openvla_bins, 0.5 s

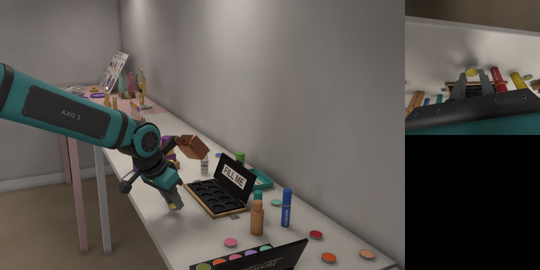R -74 177 969, 33 75 57, -69 -21 69, 29. Camera 492, 0 -95 -30

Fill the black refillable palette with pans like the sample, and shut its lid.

193 91 174 130 128 128 62
